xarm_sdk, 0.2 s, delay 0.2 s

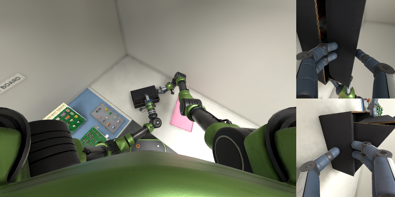R 584 -101 66, -25 85 -46, -13 44 89, 25, tips 0 -22 146, 12 21 146, -12 21 146. L 494 14 124, 86 25 -45, 43 13 89, 35, tips 0 27 146, 12 -25 146, -12 -25 147. Base. Head 0 63. Camera 93 -1 903, 45 0 -89, 0 -100 0
right.set_servo_cartesian([583.7, -100.8, 66.3, 117.4, 0.3, -163.8])
right.set_gripper_position(169)
right.move_thumb(0.0, -21.6, 145.6)
right.move_index(11.5, 20.6, 146.4)
right.move_middle(-11.5, 20.5, 146.5)
left.set_servo_cartesian([493.7, 13.8, 123.5, 116.9, -0.1, 106.3])
left.set_gripper_position(233)
left.move_thumb(0.0, 26.8, 145.5)
left.move_index(11.5, -24.6, 146.2)
left.move_middle(-11.5, -25.2, 146.7)
base.move(0.0, 0.0, 0.0)
head.move(-0.1, 63.0)

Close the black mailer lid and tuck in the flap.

right.set_servo_cartesian([581.7, -100.1, 59.5, 118.0, 0.0, -163.8])
right.set_gripper_position(68)
right.move_thumb(0.0, -21.2, 144.9)
right.move_index(11.5, 8.3, 142.7)
right.move_middle(-11.5, 10.1, 144.3)
left.set_servo_cartesian([484.0, 10.6, 111.3, 134.1, -0.2, 106.9])
left.set_gripper_position(284)
left.move_thumb(0.0, 30.1, 145.5)
left.move_index(11.5, -29.5, 146.4)
left.move_middle(-11.5, -28.8, 146.7)
base.move(0.2, 0.0, 0.0)
head.move(0.1, 63.0)
